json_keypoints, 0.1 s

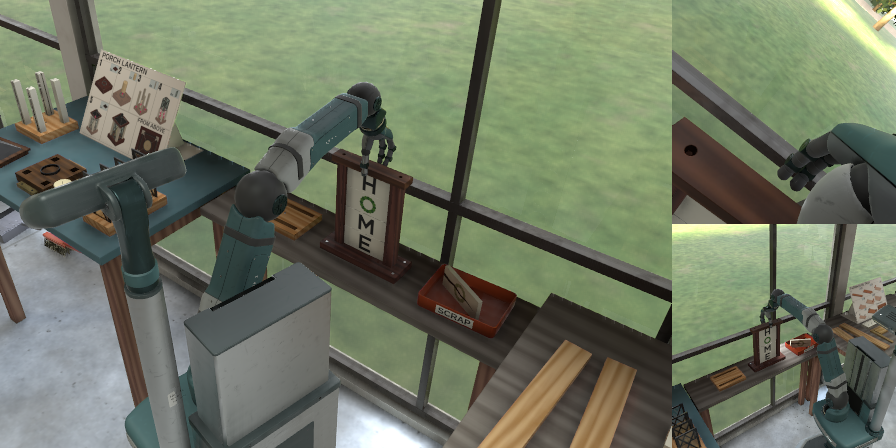R 216 -564 298, 3 12 -99, 15 -98 -11, 68, tips 7 6 124, 21 88 125, 4 88 125. Base. Camera -734 424 1118, 59 -54 -59, -66 -75 3
{"arm": {"points": [212.3, -578.7, 417.5, 209.6, -521.2, 303.4, 223.2, -607.5, 293.5], "thumb": [7.1, 5.5, 124.1], "index": [21.2, 88.4, 125.5], "middle": [3.7, 88.5, 124.7]}, "base": [0.0, 0.0, 0.000]}

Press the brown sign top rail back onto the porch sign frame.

{"arm": {"points": [212.4, -575.4, 425.6, 207.8, -514.2, 310.8, 224.7, -613.2, 301.7], "thumb": [15.2, -1.9, 124.6], "index": [21.3, 95.4, 125.5], "middle": [3.7, 95.5, 125.7]}}
